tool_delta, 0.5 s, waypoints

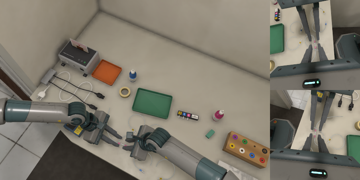R -24 1012 231, -44 88 15, 33 0 95, 25. L -69 1011 247, 54 82 -19, -33 0 -94, 25. Camera 1053, 1 90 44, 100 -1 0

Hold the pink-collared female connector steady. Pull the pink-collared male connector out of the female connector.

R500500507 L498501507500500500488
